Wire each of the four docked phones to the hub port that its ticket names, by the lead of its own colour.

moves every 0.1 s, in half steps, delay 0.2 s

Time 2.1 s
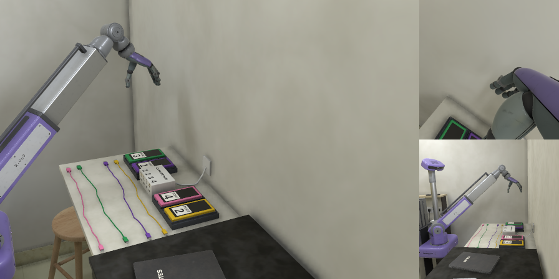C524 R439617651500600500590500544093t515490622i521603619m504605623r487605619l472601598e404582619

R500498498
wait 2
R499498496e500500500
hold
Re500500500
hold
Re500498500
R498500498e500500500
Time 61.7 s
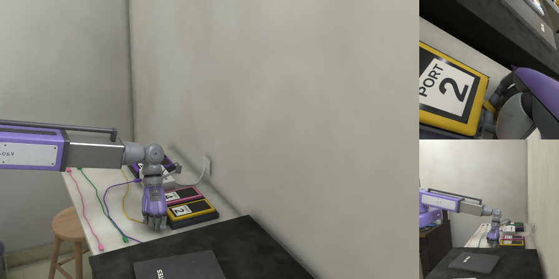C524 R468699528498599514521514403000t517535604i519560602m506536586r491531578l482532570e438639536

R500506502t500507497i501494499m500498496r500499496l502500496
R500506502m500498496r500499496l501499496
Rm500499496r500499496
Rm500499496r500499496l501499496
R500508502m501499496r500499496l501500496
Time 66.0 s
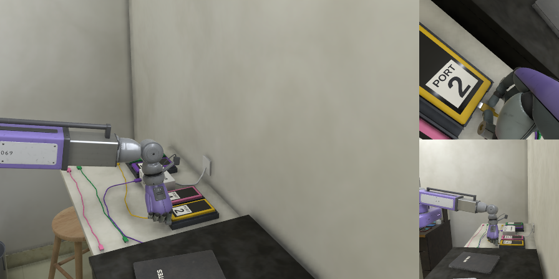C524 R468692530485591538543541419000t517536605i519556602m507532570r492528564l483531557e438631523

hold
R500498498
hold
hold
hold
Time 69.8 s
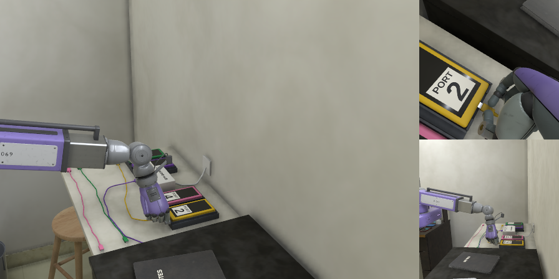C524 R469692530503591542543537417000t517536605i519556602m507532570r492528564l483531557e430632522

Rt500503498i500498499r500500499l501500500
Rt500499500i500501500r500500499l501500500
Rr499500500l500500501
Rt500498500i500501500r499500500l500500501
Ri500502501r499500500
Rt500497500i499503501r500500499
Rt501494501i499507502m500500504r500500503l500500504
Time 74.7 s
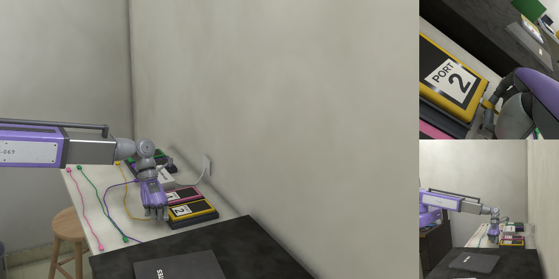C524 R468694529502600501542500409000t518537603i519557603m506532579r492529571l484530562e430638540

R506500503500506500500m500499496r500499496l500500498
R508500503
R508500503500506500500m500500497r500500496l500501499
R508500503500506500500
R507500505500506500500
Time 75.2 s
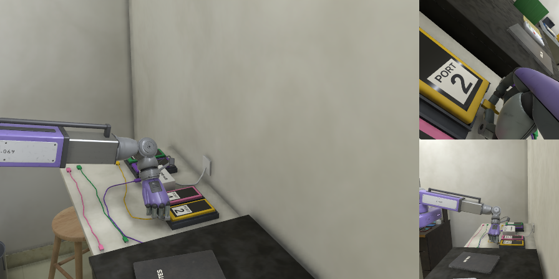C524 R469694529500600500542500409000t517537603i519557604m507531573r492528567l483530558e432638541

R509500506500506500500i505479483m500501498r500500497l500501500
R509500506500506500500
R509500506500506500500
hold
hold
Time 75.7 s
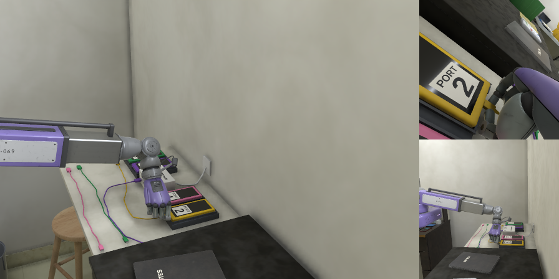C524 R470694530500600500538500407000t517538603i519558604m507532570r492528564l483531557e434638542

hold
R502500502t503511493i503488492r500500499
R496500499t500499500i500500499r500500501
Ri500501500r499500500
Rr500500499
Rt500499500r500500499
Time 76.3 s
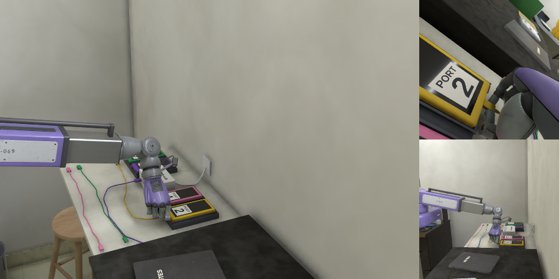C524 R469694530500600501536500407000t516537603i519559604m507532570r492528564l483531557e434638542

R498496498t500498500i500499500
R494480497t500494500i500504501m500500501r500500501
R488460498t500491502i499507501m500500503r499501505l500500502
R475454518500500498500t501494501i499507500m500502511r499501506l500500505
R463458543501498496500t502502500i500497499m500504516r499503512l499501513
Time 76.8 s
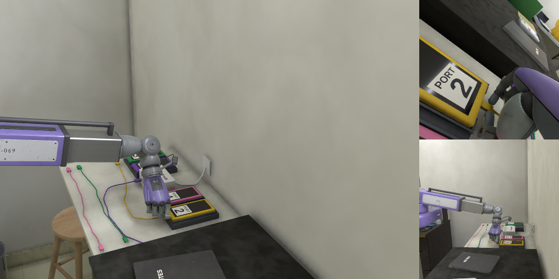C524 R469693530500600500536500407000t516534603i518561605m507532570r492528564l483531557e434637542

R450474571501498494500t502506499i501495499
R443488588503498494500
R440494598503498494500t500504500i500495499
R442496600505498495500t500501500
R440496600505498495500t500501500i500497499
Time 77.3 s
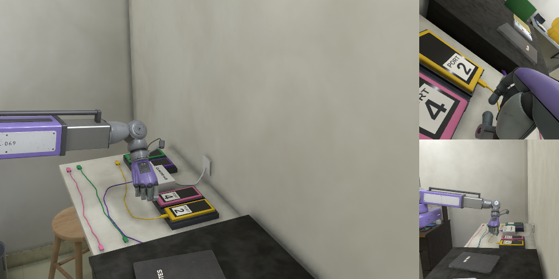C524 R458684546504600501538500407000t518534604i519562605m507536586r491531578l481532570e424630552

R440496600505498495500t500502500i500499500
R440494598503496492500t500500499i500498499
R442496598503496492500t501506496i502493496m500499497r500499497l501500498
R440496600505498495500t500501500i500501500m499500500r500499500l501500501
R440496600505498495500i500502501r500500501
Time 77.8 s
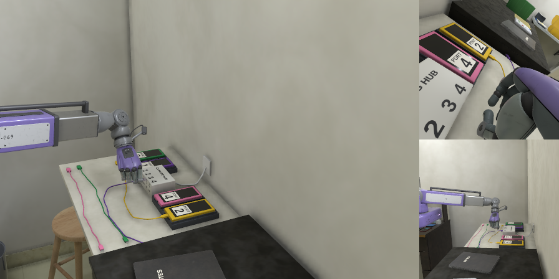C524 R443683571511599504540499408000t518536603i519558603m507536587r491531578l481532570e408630573

R440494598505498495500i499504502r500500501
R440496600505498495500
R442496598505498495500
R442496600505496495500
R440500600503496494500
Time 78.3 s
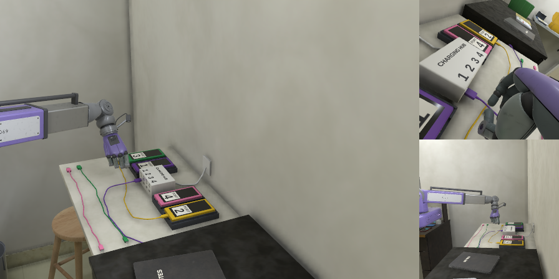C524 R427683598516598507541500409000t517537604i519558604m506536587r491531579l482532570e394630594

R440504598503496494500
R443512594505498495500
R447518589505498495500
R459518568505498497500
R470514546503498496500
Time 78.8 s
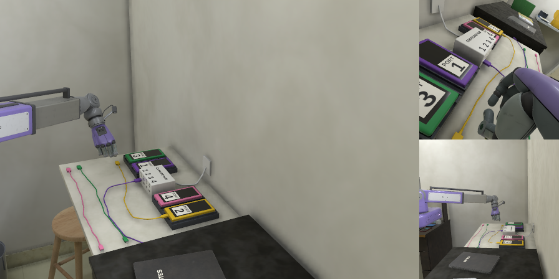C524 R413684623521597510543500410000t517537604i519558604m506536587r491531579l482532570e379632616

R484506522
hold
R500498498
R500498498
hold
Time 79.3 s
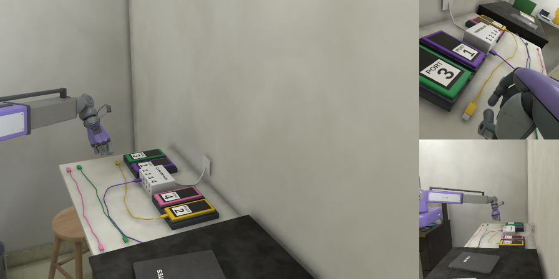C524 R407687632523597511544500410000t517537604i519558604m506536587r491531579l482532570e372635626

hold
hold
R503496496
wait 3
R518508503
R538520506
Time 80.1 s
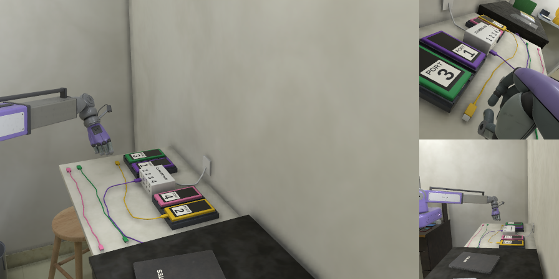C524 R408687632523597511544500410000t517537604i519558604m506536587r491531579l482532570e373635626

R547530509
R543534509
R528536504
R508534499
R489520492
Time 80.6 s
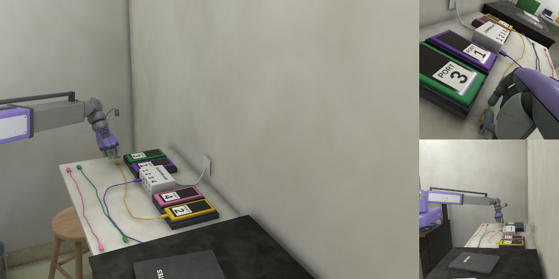C524 R416693634523597511544500410000t517537604i519558604m506536587r491531579l482532570e380640628

R476506486
R469500481
R468496483
R476486486
R487474492500498500500
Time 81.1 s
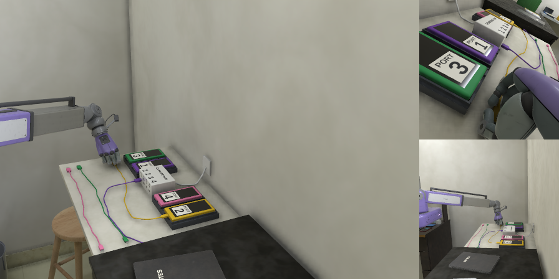C524 R413697632523597511544500410000t518538604i519558604m506536587r491531579l482532570e378644626

R495468493500492502500
R499470496501482504500
R501476496501472506500
R501482494499464506500t500498500i499502500
R501490492499460508500t500494502i499505501
